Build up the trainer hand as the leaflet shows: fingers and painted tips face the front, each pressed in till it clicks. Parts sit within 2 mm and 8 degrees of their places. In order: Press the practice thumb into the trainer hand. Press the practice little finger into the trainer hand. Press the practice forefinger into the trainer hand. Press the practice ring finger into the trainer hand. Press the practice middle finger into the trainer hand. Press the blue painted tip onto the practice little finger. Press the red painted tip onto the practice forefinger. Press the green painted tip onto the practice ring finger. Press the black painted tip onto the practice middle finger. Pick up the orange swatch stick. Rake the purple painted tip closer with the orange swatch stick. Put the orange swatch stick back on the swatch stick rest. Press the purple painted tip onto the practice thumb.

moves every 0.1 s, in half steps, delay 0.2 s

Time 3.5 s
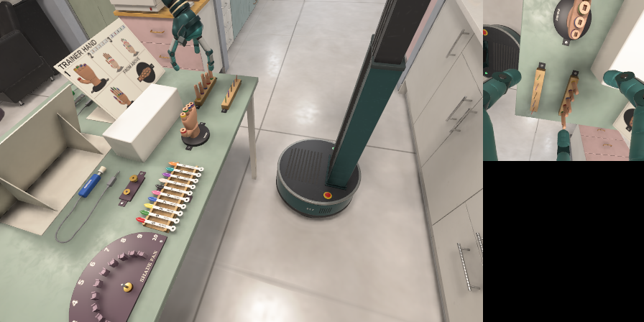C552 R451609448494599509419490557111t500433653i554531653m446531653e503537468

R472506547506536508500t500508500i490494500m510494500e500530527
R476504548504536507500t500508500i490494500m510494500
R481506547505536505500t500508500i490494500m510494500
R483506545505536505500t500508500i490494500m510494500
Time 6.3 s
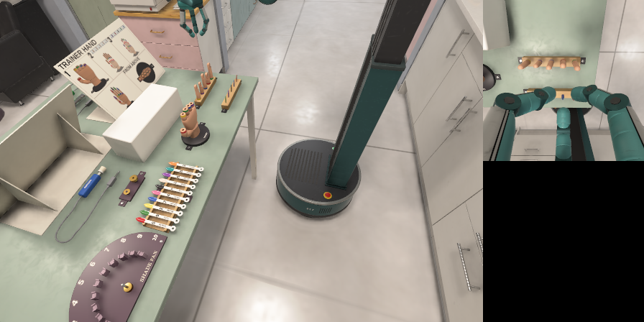C552 R448608501500600500572500569024t500480653i518510652m483510652e521576501

hold
R500500500
R500500502
B500500501
B500500502
R501500502 B500500504
R501500504500502500500 B500500504
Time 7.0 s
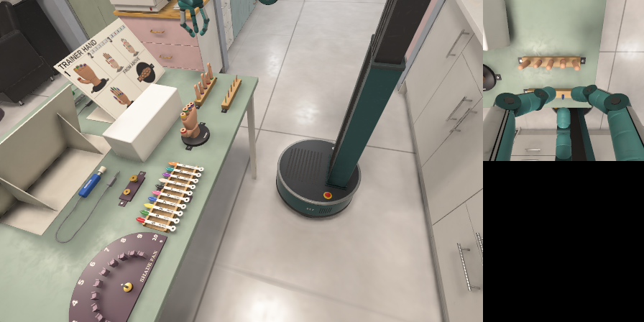C552 R448608501500600500572500569024t500480653i518510652m483510652e521576502

R501500504 B500500504
R500500506 B500500505
R502500509 B500500506
R501500511500502500500 B500500506
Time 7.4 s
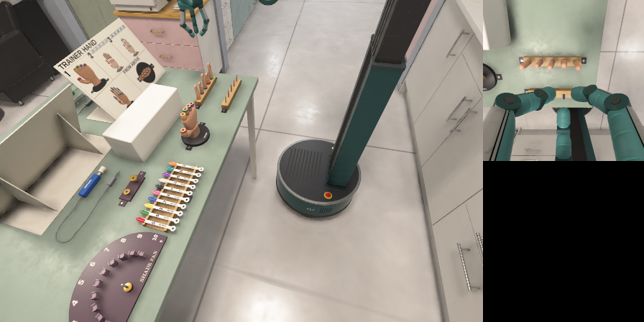C552 R448608500500600500572500569024t500480653i518510652m483510652e521576501

R501500513 B500500507
R501500513500502500500 B500500508
R501500513500504500500 B500500508
R502500515500504500500 B500500508
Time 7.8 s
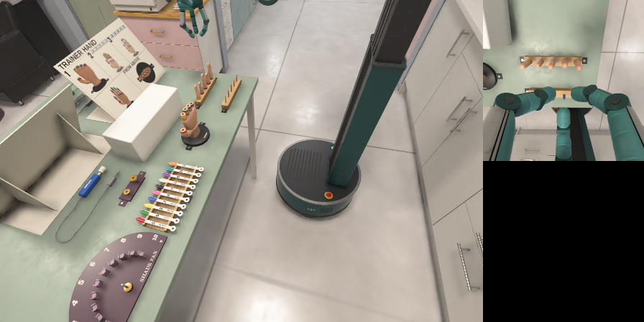C552 R448608500500600500571500570024t500480653i518510652m483510652e521576501

R503500518 B500500509
R503500520500502500500 B500500510
R502500520500504500500 B500500511
R502500520500504500500 B500500511
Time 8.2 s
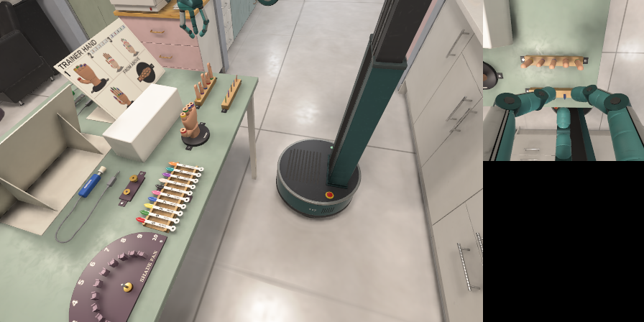C552 R448608499500600500571500570024t500480653i518510652m483510652e521576500

R502500521500504500500 B500500511
R501500523500506500500 B500500512
R502498524500506500500 B500500513
R504498525500504500500 B500500514
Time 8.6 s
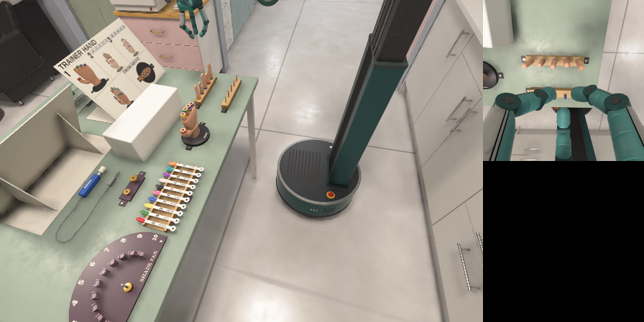C552 R448608498500600500571500570024t500480653i518510652m483510652e521576499

R503500527500504500500 B500500514
R502500529500506500500 B500500514
R501500530500506500500 B500500515
R503500531500506500500 B500500516
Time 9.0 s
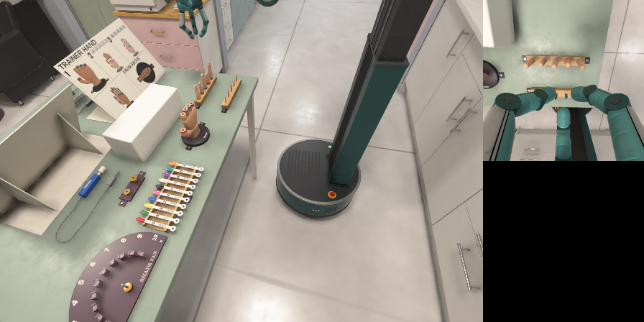C552 R448608498500600500571500571024t500480653i518510652m483510652e520576499

R505500530500506500500 B500500516
R504500532500506500500 B500500516
R504500535500506500500 B500500517
R504500535502506501500 B500500518
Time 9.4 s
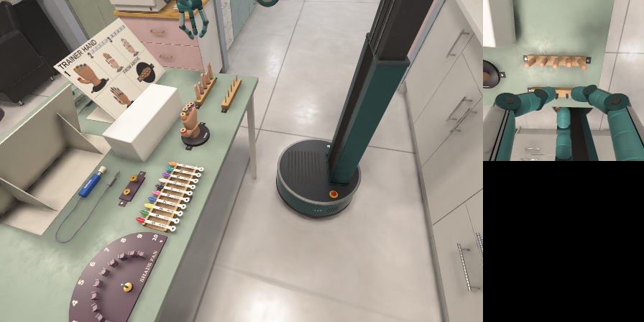C552 R448608497500600499571501571024t500480653i518510652m483510652e520576498

R504500535503506499500 B500500518
R502500537501506498500 B500500518
R503500539500506500500 B500500519
R504500540500508500500 B500500520
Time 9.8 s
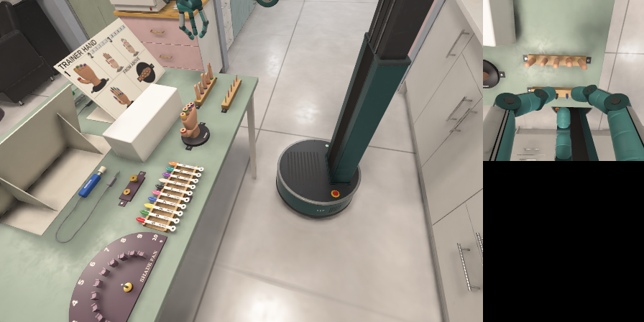C552 R448608496500600500570500571024t500480653i518510652m483510652e520576497

R504500539500508500500 B500500520
R504500541500508500500 B500500520
R505500542500508500500 B500500520
R505500543500508500500 B500500521
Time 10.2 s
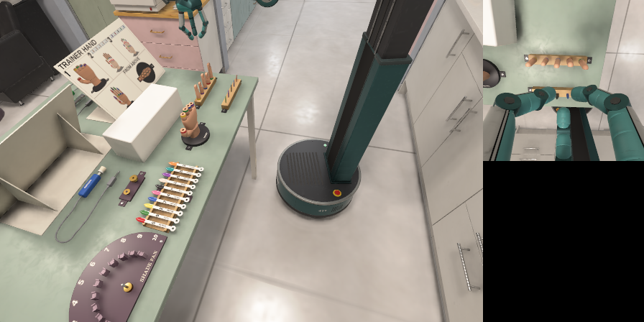C552 R448608496500600500570500571024t500480653i518510652m483510652e520576496

R504500543500508500500 B500500521
R503500543500508500500 B500500522
R503500545500508500500 B500500522
R504500547500508500500 B500500522
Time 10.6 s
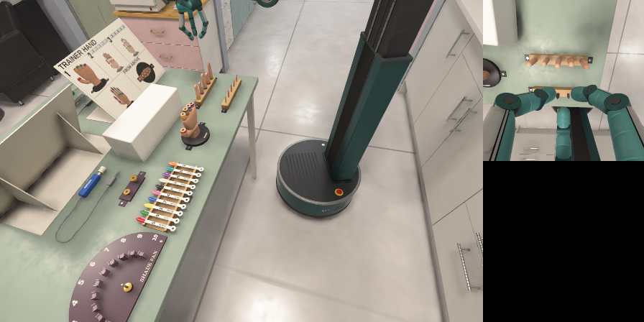C552 R448608495500600500570500572024t500480653i518510652m483510652e520576495

R505498548500508500500 B500500523
R504498548502508501500 B500500523
R504500546502510501500 B500500523
R505500548500510500500 B500500524
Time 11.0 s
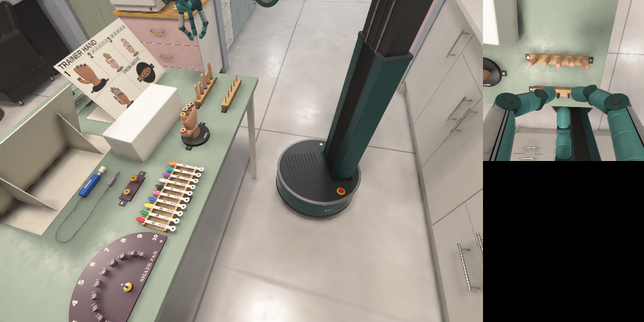C552 R448608495500600500569500572024t500480653i518510652m483510652e520575494

R504500548501508498500 B500500524
R502500549501508498500 B500500524
R504500552500510500500 B500500524
R505500551500510500500 B500500524
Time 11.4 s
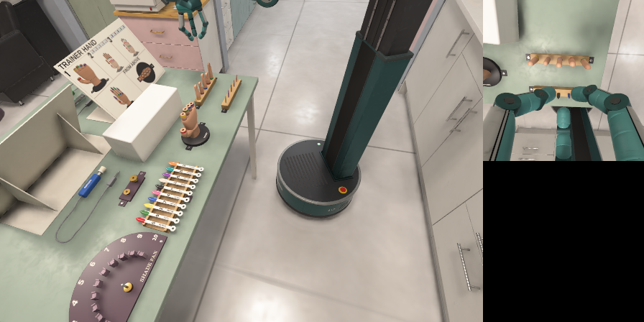C552 R448608494500600500569500572024t500480653i518510652m483510652e520575493

R505500552500510500500 B500500524
R504498552500510500500 B500500525
R505500551500510500500 B500500525
R505500550500510500500 B500500525
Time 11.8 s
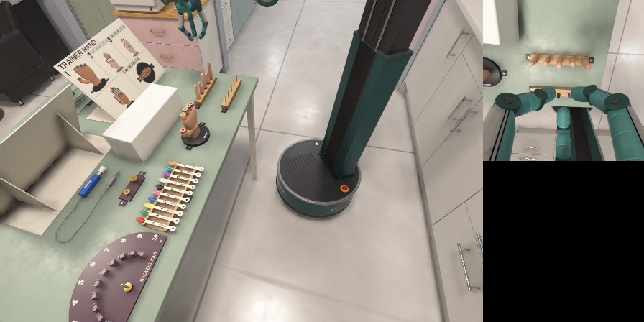C552 R448608494500600500569500572024t500480653i518510652m483510652e520574493

R505500551500510500500 B500500525
R504500554501508502500 B500500525
R505500553501508502500 B500500525
R504500553500510500500 B500500525
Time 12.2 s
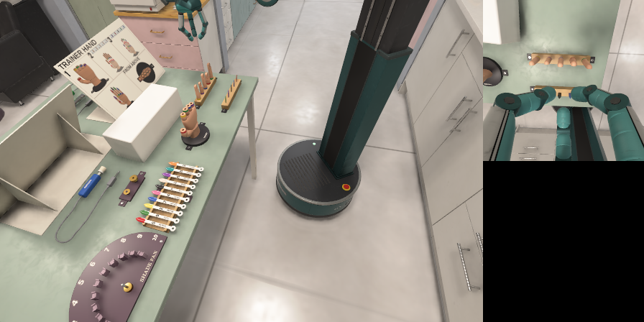C552 R448608493500600500569500572024t500480653i518510652m483510652e520574492

R504500552500510500500 B500500525
R504500554502510499500 B500500525
R503500554502510499500 B500500525
R504498553500510500500 B500500526
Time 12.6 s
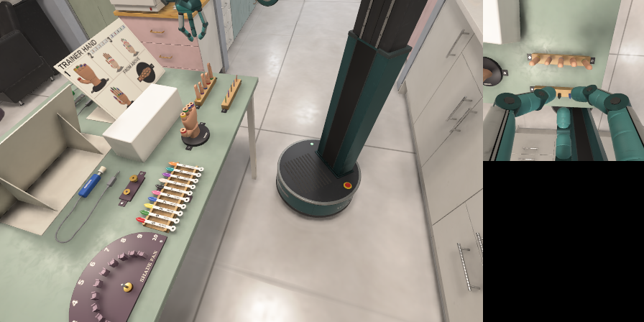C552 R448608493500600500569500573024t500480653i518510652m483510652e520573491

R505498552500510500500 B500500525
R505500553500510500500 B500500525
R505500555500510500500 B500500525
R504500553500510500500 B500500525
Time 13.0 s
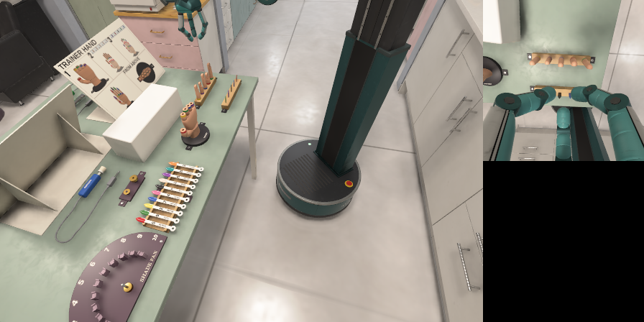C552 R448608493500600500569500573024t500480653i518510652m483510652e520572490

R503500553500510500500 B500500525
R505500554501510502500 B500500525
R506500553501510502500 B500500525
R505500553502510499500 B500500524
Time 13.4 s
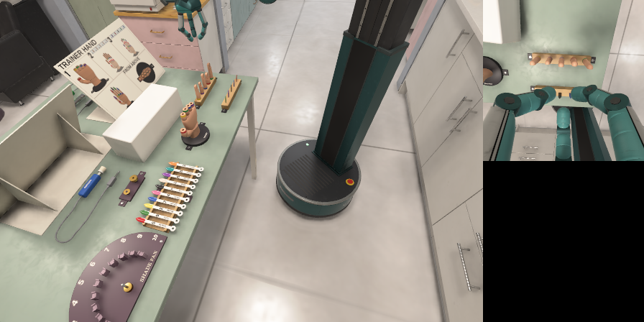C552 R447608493500600500569501573024t500480653i518510652m483510652e520571490

R504500553502510499500 B500500524
R505500552500510500500 B500500524
R505500550500508500500 B500500524
R504498550500508500500 B500500523
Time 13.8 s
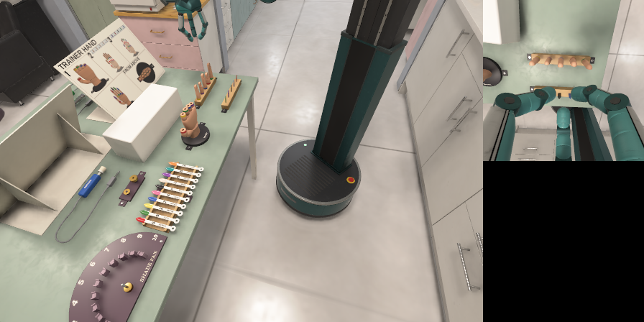C552 R448609493500600500569500573024t500480653i518510652m483510652e521570489

R503500552500510500500 B500500523
R504500551500510500500 B500500523
R504500547500510500500 B500500523
R503500547500510500500 B500500523
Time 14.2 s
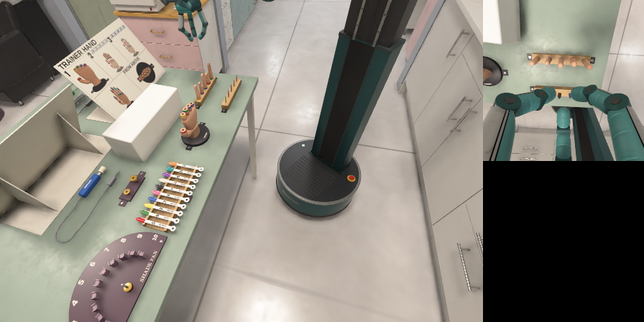C552 R448608493500600500569500573024t500480653i518510652m483510652e521569489

R503500549502508499500 B500500522
R504498548502508500500 B500500522
R503500549500508500500 B500500522
R504500546500508500500 B500500521
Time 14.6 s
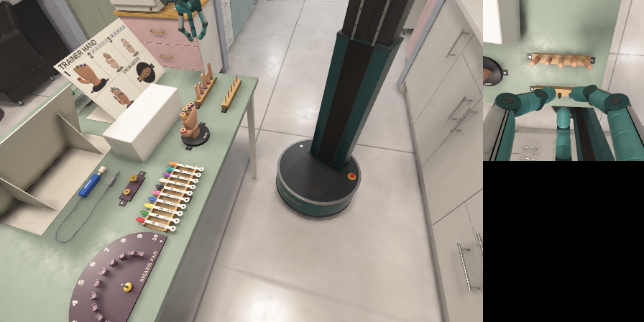C552 R448608493500600500569500573024t500480653i518510652m483510652e521567488

R503500546500510500500 B500500520
R505500546500510500500 B500500520
R503498544500508500500 B500500520
R502498542500506502500 B500500520
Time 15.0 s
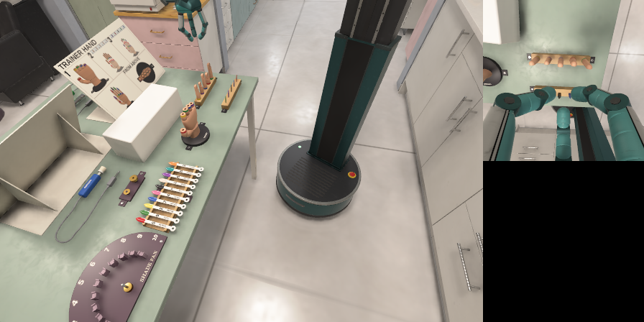C552 R448609493500600500569500572024t500480653i518510652m483510652e521566488

R504500542500508500500 B500500519
R505502542500508500500 B500500519
R502500540502508500500 B500500518
R504500540502508500500 B500500518
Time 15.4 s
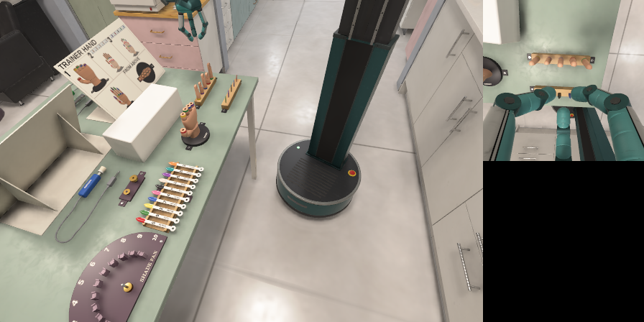C552 R448608493500600499569500573024t500480653i518510652m483510652e522565488

R503498540500506500500 B500500517
R503500538500506500500 B500500517
R502500536500508500500 B500500516
R503500536500508500500 B500500516
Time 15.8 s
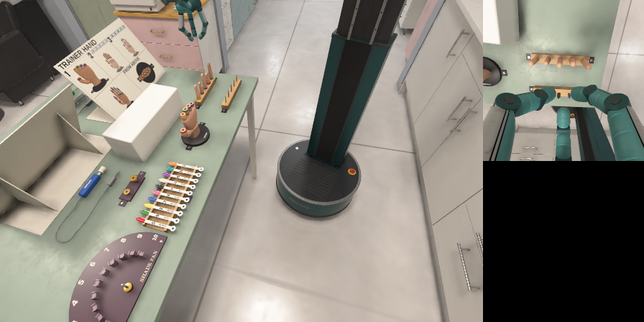C552 R448608494500600500569500573024t500480653i518510652m483510652e522563488

R503498536500506500500 B500500515
R503500532500506500500 B500500515
R504500532500506500500 B500500514
R504500532500506500500 B500500514
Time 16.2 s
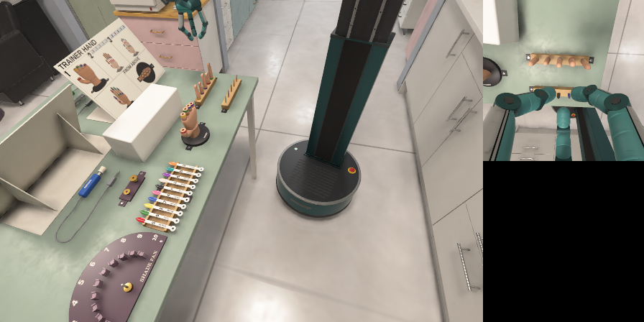C552 R448608494500600500569500572024t500480653i518510652m483510652e522562488

R503498530500506500500 B500500513
R501498528 B500500513
R501500528502504500500 B500500512
R503500528502506500500 B500500511
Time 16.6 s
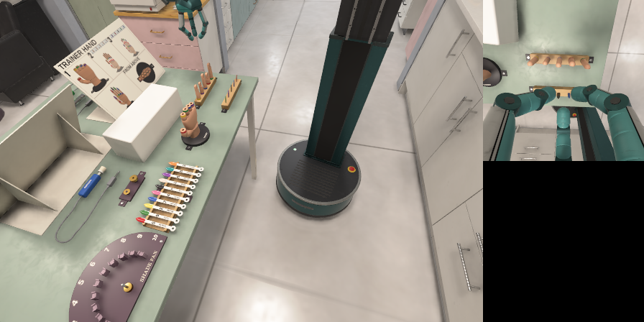C552 R448608494500600499569500572024t500480653i518510652m483510652e522561488

R502500526500506500500 B500500510
R502500524500504500500 B500500510
R502500522500504500500 B500500510
R502500520500504500500 B500500509
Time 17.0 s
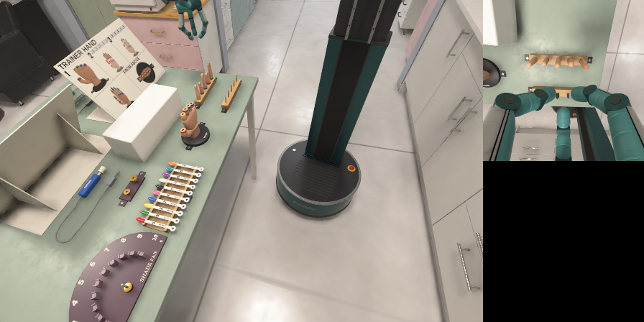C552 R448608495500600500570500572024t500480653i518510652m483510652e522560488

R502500520500504500500 B500500508
R502500518500504500500 B500500507
R502498518 B500500507
R502498516500502500500 B500500507
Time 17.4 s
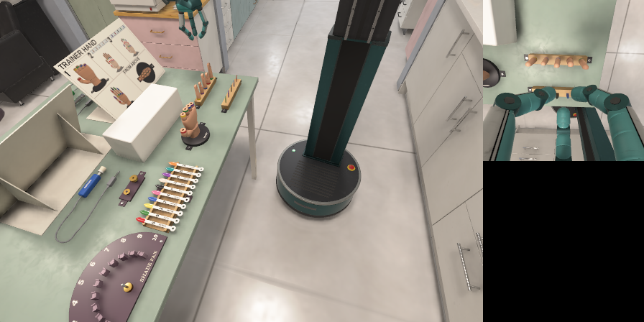C552 R448609496500600500570500571024t500480653i518510652m483510652e522559488

R500500514500504500500 B500500506
R501500512 B500500505
R501500512 B500500504
R502500512500502502500 B500500504
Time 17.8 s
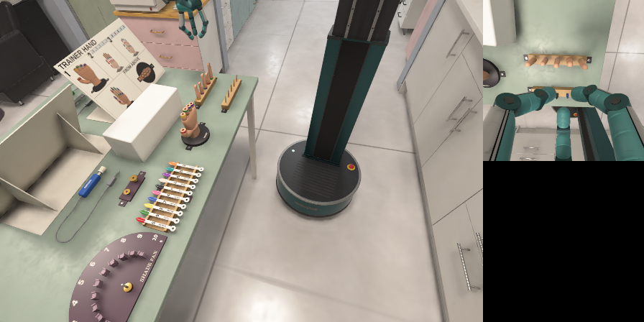C552 R448608496500600500570500571024t500480653i518510652m483510652e522558488

R503500510
R501500506500502500500 B500500502
R499500506
R499500506 B500500501
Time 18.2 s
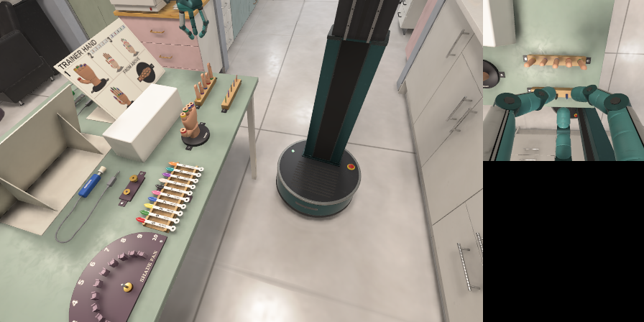C552 R448608497500600500570500571024t500480653i518510652m483510652e523559489

R503500521500504500500
R506500531500506500500 B501500500
R506500527 B503500500
R506498517 B506500500
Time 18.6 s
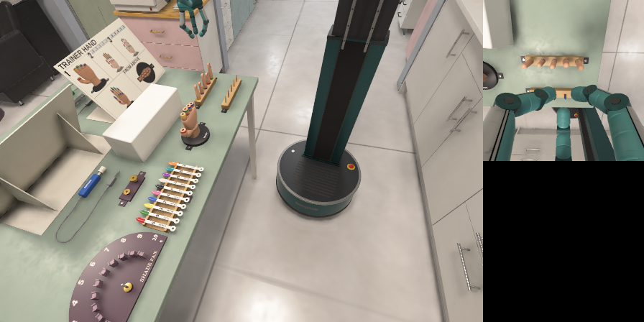C552 R448608500500600500572500570024t500480653i518510652m483510652e523558490

R505498511 B508500500
R505500511 B509500500
R508502517 B511500500
R511500524 B513500500
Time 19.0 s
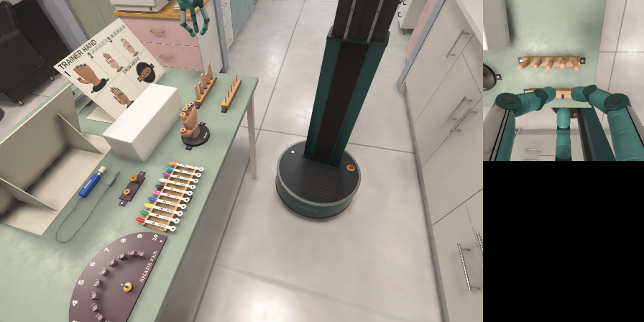C552 R448608501500600500572500569024t500480653i518510652m483510652e522557490

R513500526 B514500499
R513500526 B514500499
R513500526 B515500500
R512500528 B515500500
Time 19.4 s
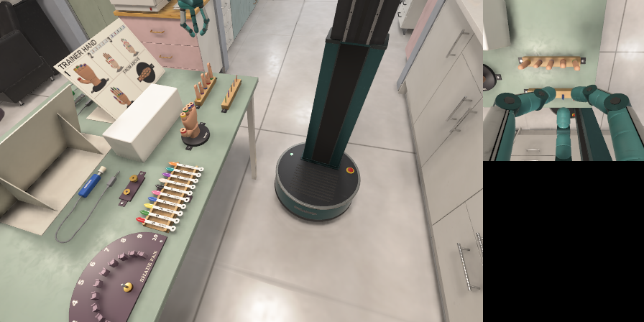C552 R448608502500600500572500569024t500480653i518510652m483510652e522558488

R512500528 B516500500
R512500528 B516500500
R511500526 B515500500
R511498526 B513500500
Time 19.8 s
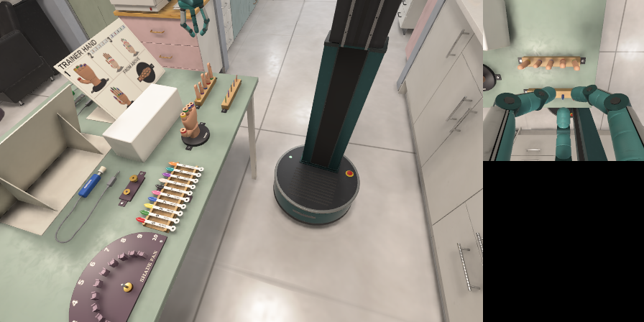C552 R448608501500600500572500569024t500480653i518510652m483510652e520557484

R511498524 B512500500
R509500521 B512500500
R508500517 B510500500
R506498513 B508500500
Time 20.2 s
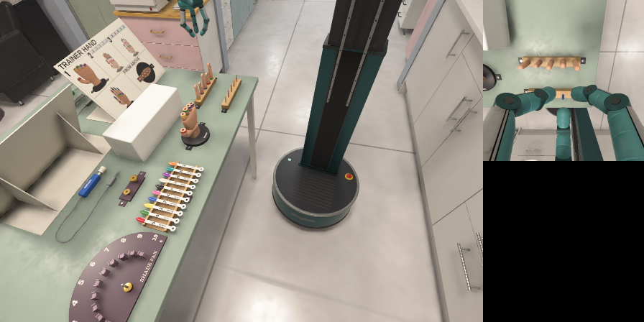C552 R448608501500600500572500569024t500480653i518510652m483510652e519557482

R507500511 B506500500
B504500500
R503500505
hold
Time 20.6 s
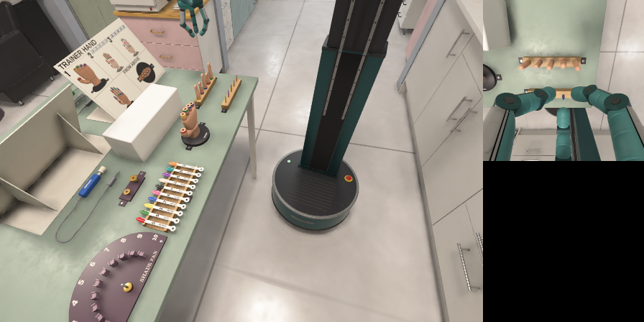C552 R448608501500600500572500569024t500480653i518510652m483510652e518556481

hold
hold
hold
hold
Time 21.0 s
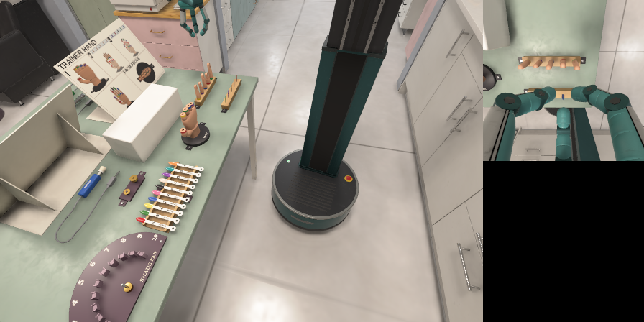C552 R448608501500600500572500569024t500480653i518510652m483510652e518556481

E490500
E469500
E441501
E411501
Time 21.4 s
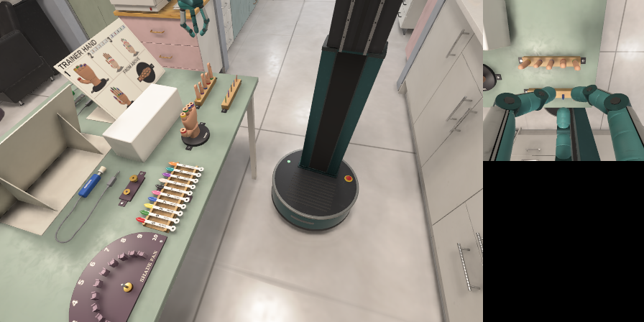C552 R448608501500600500572500569024t500480653i518510652m483510652e518556481

E384502
E362502
E346502
E339502
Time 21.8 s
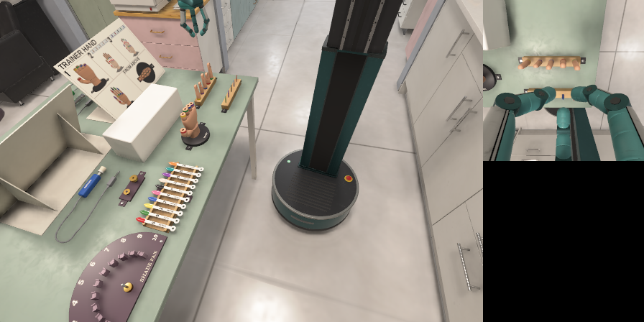C552 R448608501500600500572500569024t500480653i518510652m483510652e518556481

E340502
E348502
E363501
E385501
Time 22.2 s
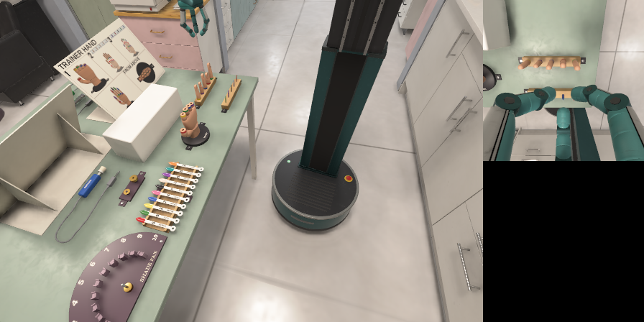C552 R448608501500600500572500569024t500480653i518510652m483510652e518556481

E414501
E446501
hold
hold
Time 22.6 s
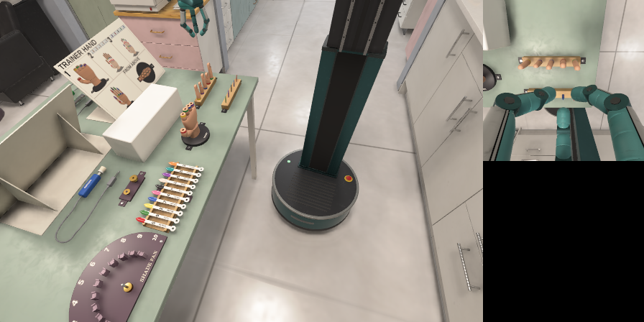C552 R448608501500600500572500569024t500480653i518510652m483510652e518556481

hold
hold
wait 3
R500504500
R500514500e500516500
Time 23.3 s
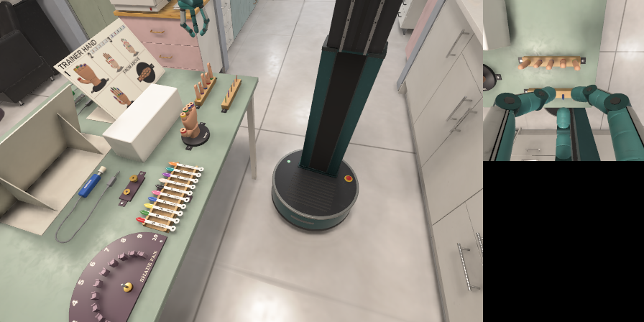C552 R448608501500600500572500569024t500480653i518510652m483510652e518556481

R500528500e500532500
R500540500e500542500
R500548500e500544500
R500554500e502544500
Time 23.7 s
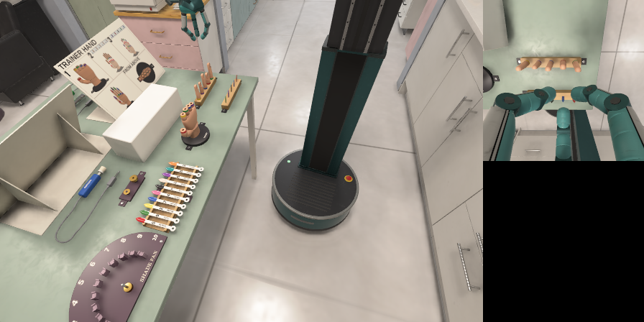C552 R448613501500600500572500569024t500480653i518510652m483510652e518560481

R500550500e500542500
R500542500e500542500
R500540500e500544500
R502544500e500544500
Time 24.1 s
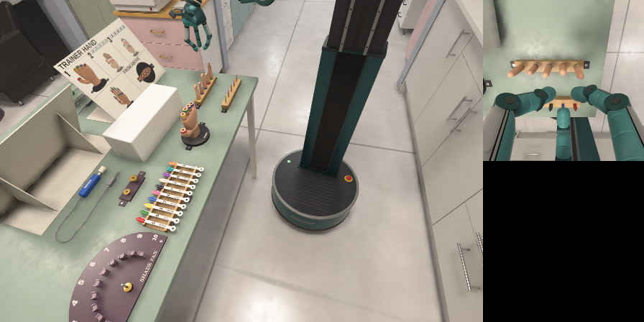C552 R448625501500600500572500569024t500480653i518510652m483510652e518572481

R502542500e500542500
R500536500e500540500
R500538500e500540500
R500538500e500540500
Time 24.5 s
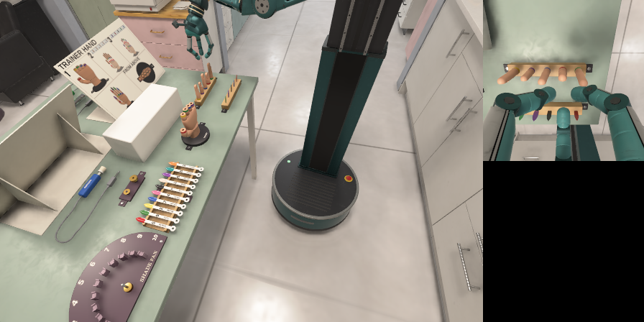C552 R449634501500600500572500569024t500480653i518510652m483510652e518579481

R500538500e500540500
R500530500e500540500
R500518500e500528500
hold
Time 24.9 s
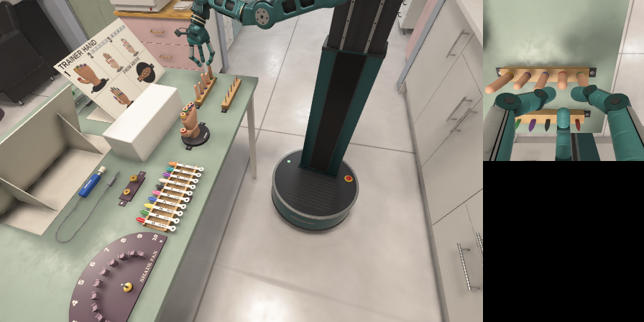C552 R448643501500600500572500569024t500480653i518510652m483510652e518590481

hold
hold
hold
hold
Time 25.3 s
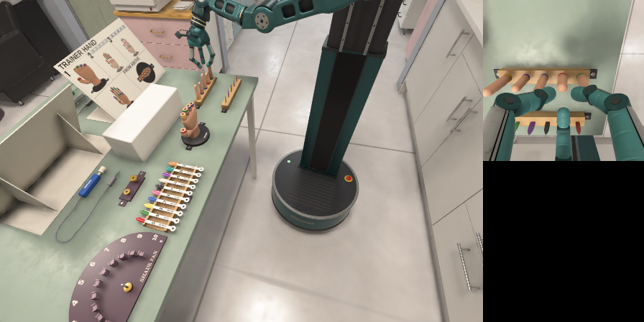C552 R448643501500600500572500569024t500480653i518510652m483510652e518591481

R500514498
R502530496
R502544494
R502550496
R500542498
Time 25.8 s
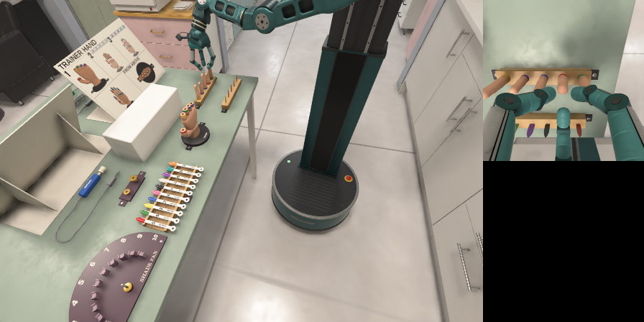C552 R449647501500600500572500569024t500480653i518510652m483510652e519592480

R500528500
R500512500
hold
hold
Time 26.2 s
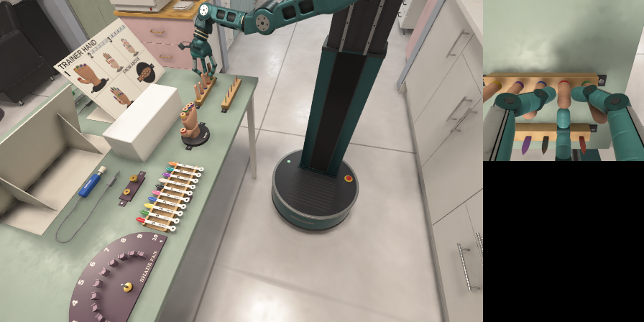C552 R449656501500600500572500569024t500480653i518510652m483510652e519593480

Rt500503500i498499500m501499501
Rt500505500i496498500m503498501
Rt500505500m504498500
Rt500505500i496497500m505497500
Rt500505500i496497500m505497500
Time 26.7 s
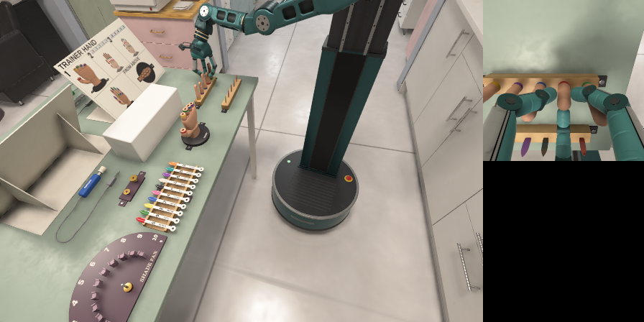C552 R449656501500600500572500569021t500482653i516509653m483510653e519593480

Rt500505500i495497500m505497500
Rt500501499i498499499m502499499
Rt500507496i491495495m509495494
Rt500513492i484491489m517490489
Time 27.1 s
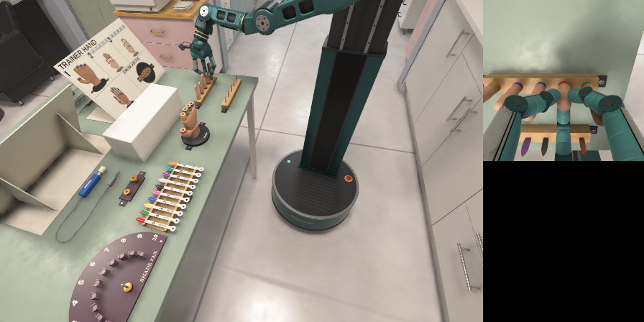C552 R449655501500600500572500569012t500487654i513507654m487507654e519593480

R500502500t500517491i480488486m521488486
R500498500
R500486500t500515492
R500472500i481489488
